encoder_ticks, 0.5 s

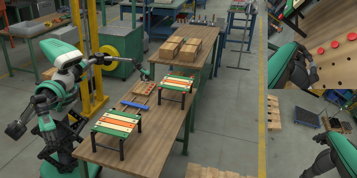R joints -31 63 92 119 64 -110 31, 287 -576 306, 0 1 -100, 70 -71 0, 96, tips 15 -12 123, 21 106 124, 4 106 125, -13 107 122, -28 104 102. L joints 92 79 -91 62 108 -45 -24, 549 617 68, 1 0 -100, -100 -2 -1, 5, tips 18 -32 107, 18 -60 108, 7 -43 65, -9 -41 57, -21 -41 52. Torso joints 197. Base. Camera 948 -1514 1179, -21 85 -48, 97 23 -2
1694,2760,3090,3404,2781,791,2406,96,15,-12,123,21,106,124,4,106,125,-13,107,122,-28,104,102,3090,2951,1008,2750,3275,1537,1775,5,18,-32,107,18,-60,108,7,-43,65,-9,-41,57,-21,-41,52,197,0,0,2048

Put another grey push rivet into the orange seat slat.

1694,2760,3090,3404,2782,791,2406,96,15,-12,123,21,106,124,4,106,125,-13,107,122,-28,104,102,3131,2998,1045,2998,3095,1486,2009,0,18,-36,104,19,-53,104,7,-44,63,-10,-42,57,-21,-41,51,197,0,0,2048
